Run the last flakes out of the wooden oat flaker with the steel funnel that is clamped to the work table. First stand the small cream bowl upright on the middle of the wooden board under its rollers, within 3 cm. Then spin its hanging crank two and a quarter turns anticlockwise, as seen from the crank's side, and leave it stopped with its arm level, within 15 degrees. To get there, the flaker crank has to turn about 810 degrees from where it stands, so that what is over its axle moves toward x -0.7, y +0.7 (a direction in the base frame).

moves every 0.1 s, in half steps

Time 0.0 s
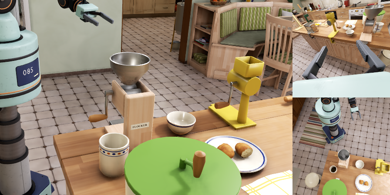C526 R462581592576527440439496421080e391474624

R498498501500500500460
R507506487502502499500
R521518468504506499500
R537532443505512497500
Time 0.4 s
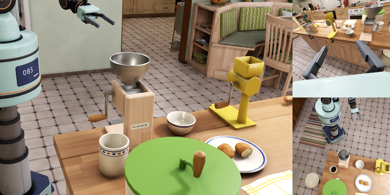C526 R464583588575527439437498422077e393475624

R549540430507514498500
R558548420509516496500
R562550413511516497500
R563554407511518497500
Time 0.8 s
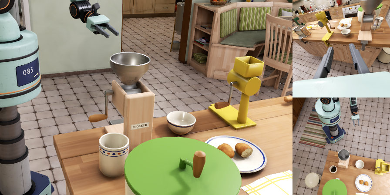C526 R475592573569529433430503429040e406482622

R563554407509518496500
R565554407509518496500
R565554407511518497500
R565554407511518497500
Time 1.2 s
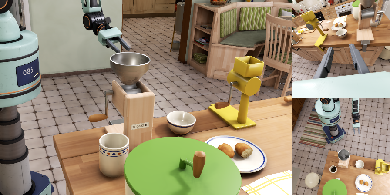C526 R488602556561532427422509438040e420492616

R565554407511518497500
R565554409511516497500
R565554409511516497500e563574454
R565554409512518495500
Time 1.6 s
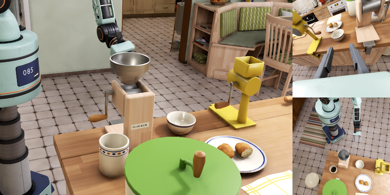C526 R500613539553536423416514448040e431503608

R565554409510518494500
R565554409509518496500
R565554409511518497500
R564552411511516497500
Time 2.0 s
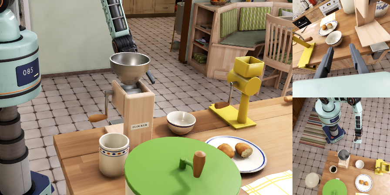C526 R512623522545539420411520460040e440516599

R563552417511516497500
R554546425509514496500
R547538438507512496500
R532526455505508497500
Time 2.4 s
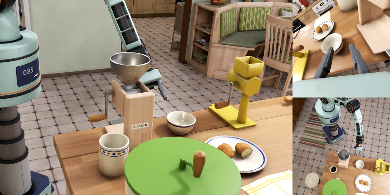C526 R522631508539543418408523469040e445529589

R519514476504504499500
R506506491
hold
hold
hold
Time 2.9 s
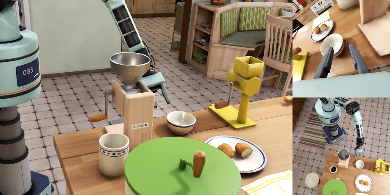C526 R524633506538544418408524470040e446532585

hold
hold
R496496501
R493494502
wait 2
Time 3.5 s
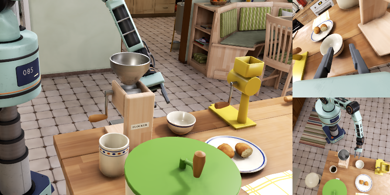C526 R523633506538544419408524470040e446532586

hold
hold
R504510483
R515524465
R522536446
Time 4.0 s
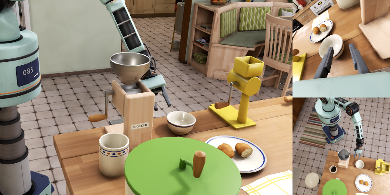C526 R525635502538544418408524470040e447535584

R525538442
R523534444
R521530450
R518524455
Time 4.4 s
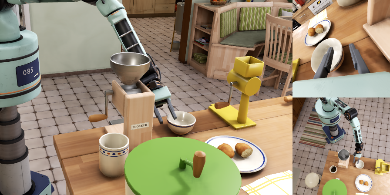C526 R530642492537544418408524470040e448545576

R515520465500500500460
R508512475
R504506485
R500500494
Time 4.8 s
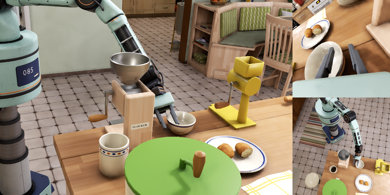C526 R532645487537544418407524471026e448551571

hold
hold
hold
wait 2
R479476503499510498500
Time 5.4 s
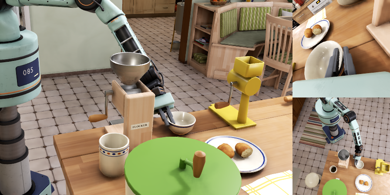C526 R532645487537544418407524471010e448552571

R457458506499522498500
R430448509500532498500
R408456513500538500500
R389472515500542500500
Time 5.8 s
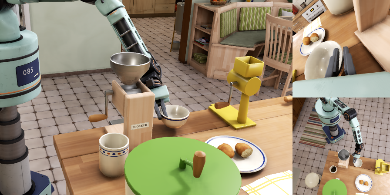C526 R522638488524544413404524486010e447543574

R380486519500542500500
R377496520500542500500e496480501
R382500519500540500500e495486495
R395500516500536500500
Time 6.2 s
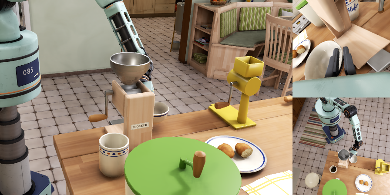C526 R502636492502544410404524510010e446536576

R410500514500530500500
R439498511500520500500
R465498508500512500500
R485498502
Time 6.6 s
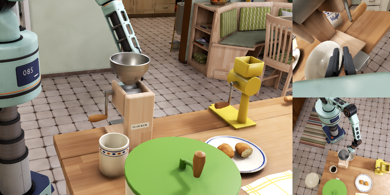C526 R490637494489544411406524524010e445533576

hold
hold
hold
hold
R483500485
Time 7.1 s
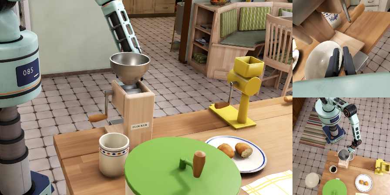C526 R489637494488544411406524525010e445533576

R467502469
R454502453502500499500
R454504453
R460506457
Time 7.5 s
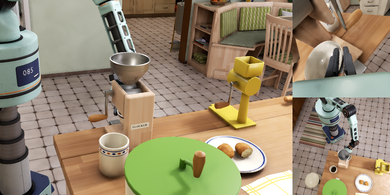C526 R483638487488545411406524525010e445532573

R468510465
R478514474
R488516482500500500524
R494512490
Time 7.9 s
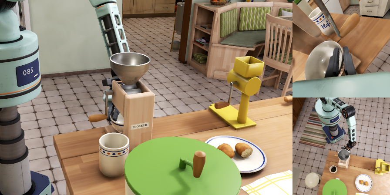C526 R479640481488545411406524525010e444534570

hold
hold
hold
hold
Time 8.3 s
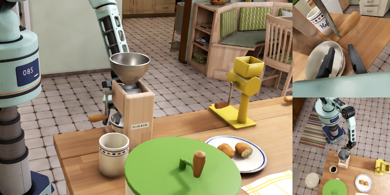C526 R479641481488545411406524525034e445534570

hold
hold
R500486525
R502474548500500500518
R497462567503500497500
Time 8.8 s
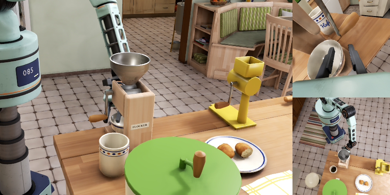C526 R479639484488545411406524525034e444532572

R489462567506500493500
R477470548512500485500
R472482528521500476500
R465490509526502470500e472442474
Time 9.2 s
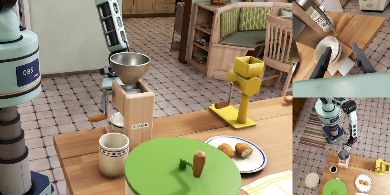C526 R477634493491550414408528526052e441521577

R459494500527502468500e469444467
R455494499527502468500
R455494499527500468500
R457494499529500468500
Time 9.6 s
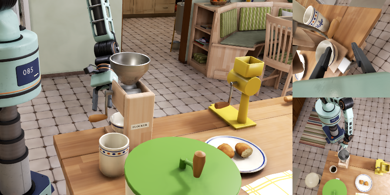C526 R470633494504566425416543533052e435509573

R458494495529502468500
R460494494529502468500
R463494492527502468500
R466494489527502468500
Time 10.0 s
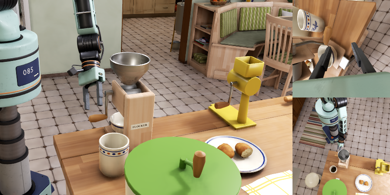C526 R464633493515575435425551541052e424500561

R469492486527502468500
R471488482529500468500
R472486480529500466500
R473486477527500466500
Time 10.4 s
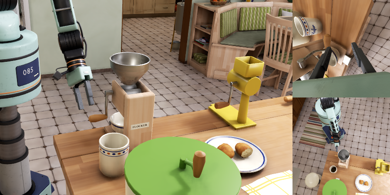C526 R458631490532580450438558553052e405494539

R475486475527500468500
R478486474526500470500
R480486474524500471500e370538396
R482488473523500473500e356554395
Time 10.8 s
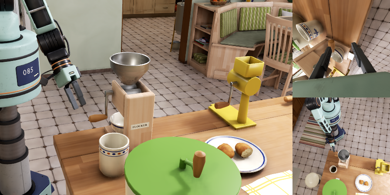C526 R454629486547580463449559563052e382495520

R484484467524500471500e346570399
R483480463524500471500e347582411
R483480461524500469500e355588428
R486482465522500472500e382584445
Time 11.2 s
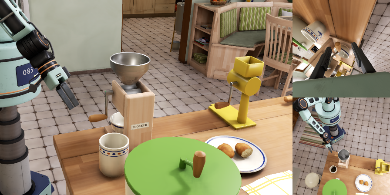C526 R451626480561575474460557571052e352507505

R490488475516500479500
R495490488
R499496498503500495500
hold
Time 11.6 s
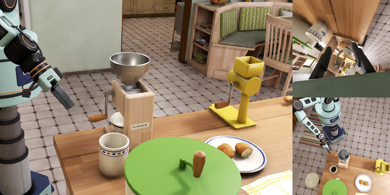C526 R450624476567571479465556575052e340515501

hold
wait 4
R498500501
hold
hold
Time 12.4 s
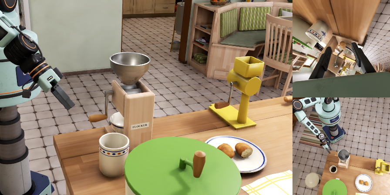C526 R450624476567571479465555576052e340515501

R498500501
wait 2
R522510504e534522488
R547524504e551542478
R569538505e567560472
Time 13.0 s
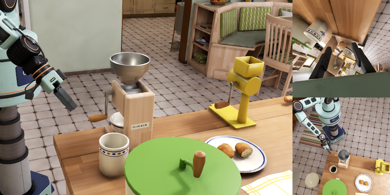C526 R454626477568571479465555576052e342518499

R576542503e573568471
R571542504e571572475
R566540500e561570479
R554538499e554566483
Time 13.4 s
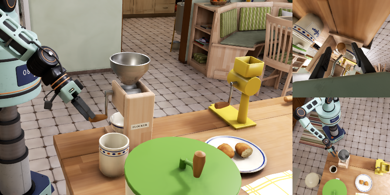C526 R467634477567571479465555576052e352530494

R542532496498500500470
R525520498
R513510499
R502502500
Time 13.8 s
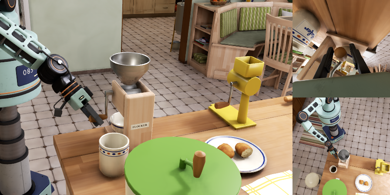C526 R473639476567571479465556575041e356537493

R498500500
R498500500500502500494
hold
hold
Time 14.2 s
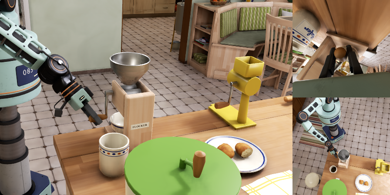C526 R474639476567571478465556575025e356537493

hold
hold
R508494475
R522488448
R535464418
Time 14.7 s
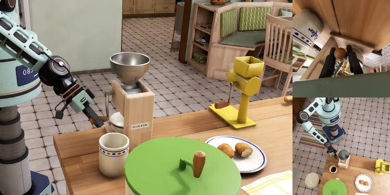C526 R475639472567570478466556575026e358537493

R539436411
R537402419
R528376439
R510358478502500500506
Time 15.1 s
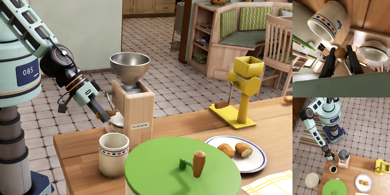C526 R482622457568570478466556575026e373520501

R494356515502500500504e551374590
R475372558e507386578
R458396590e471404563
R445432616
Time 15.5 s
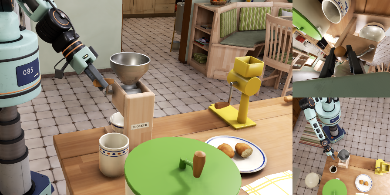C526 R479601463567571478466557575026e373498515

R437472634
R435524640
R439568633
R452604605
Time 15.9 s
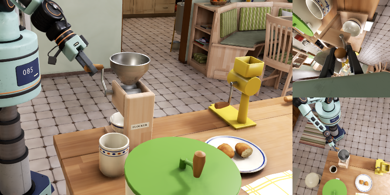C526 R468600486567570477466557575026e353497512

R467624574e470642410
R484636537e502650420
R502640500e525646434
R521630460e543626451
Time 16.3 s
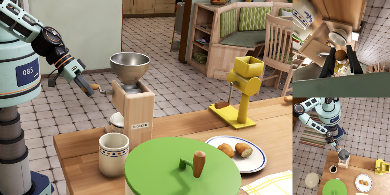C526 R465622494568570478466556575026e347523497

R538612425e562600468
R550574393e580554487
R560536371e598510505
R564484364
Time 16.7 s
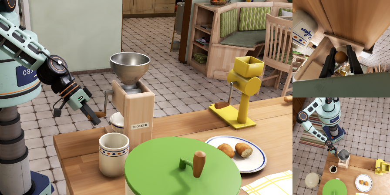C526 R474640475567571479465556575026e355538493

R559438375500500500507
R546402400500500500504
R535376427500500500506
R517358465500502500504
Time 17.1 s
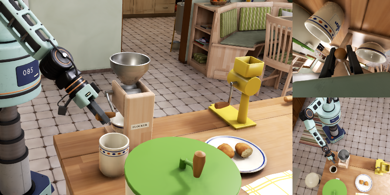C526 R482624457567571479465556575026e373522501

R500354502e553378584
R480364546502502499506
R463386581502500500504
R449420611502500500506
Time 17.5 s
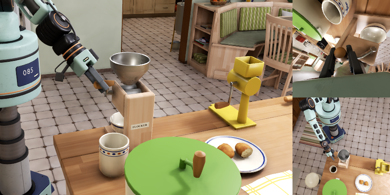C526 R479600464567570477466557575026e373500514

R440458629
R435508640504498501504
R436554636e415550445
R446594614e435598417
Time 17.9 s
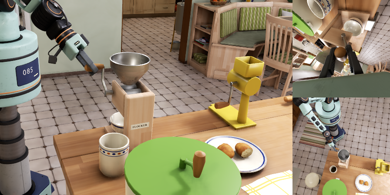C526 R469599485567571477466557575026e355495514

R463618581e462630408
R480636546e494648412
R496640515e515650425
R515632473e526648439
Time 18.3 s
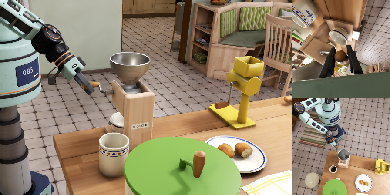C526 R465623494568570478466556575026e348519499

R530618438502500500500
R546586402
R557550376500502500506
R562500363
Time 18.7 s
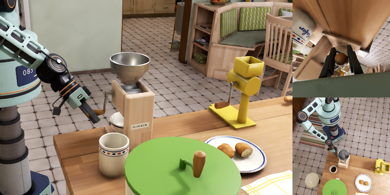C526 R473641477568570478465556575026e353539492

R561450367502502500504
R548414395
R536394423500500500500
R522392454
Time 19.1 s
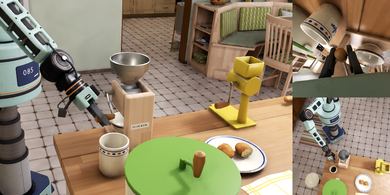C526 R481629459567571479465556575026e371524499

R509406480
R501440494
hold
hold
